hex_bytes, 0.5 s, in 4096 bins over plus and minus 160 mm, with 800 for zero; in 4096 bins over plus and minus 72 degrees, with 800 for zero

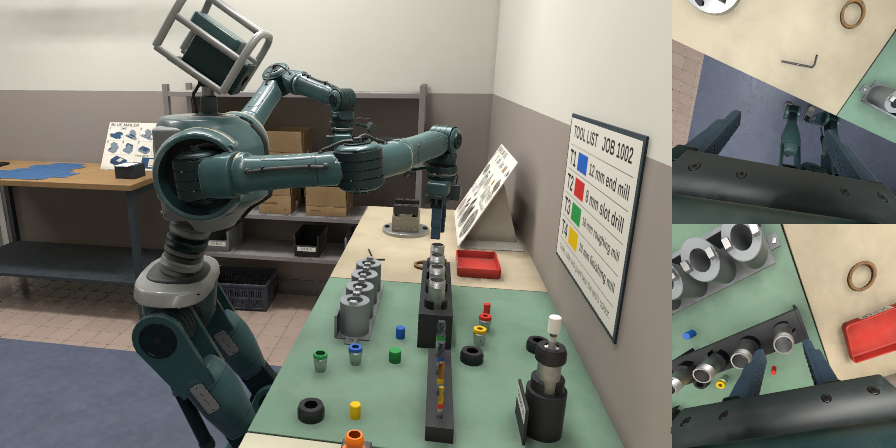R 235 352 1187, -1 100 0, 35 0 94, 49. L 18 282 1491, 0 100 0, 3 0 -100, 110. Base. Camera 512, 0 27 96, 100 0 0

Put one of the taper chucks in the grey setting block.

7EB8008648008008008D1800800800800800800000800800800
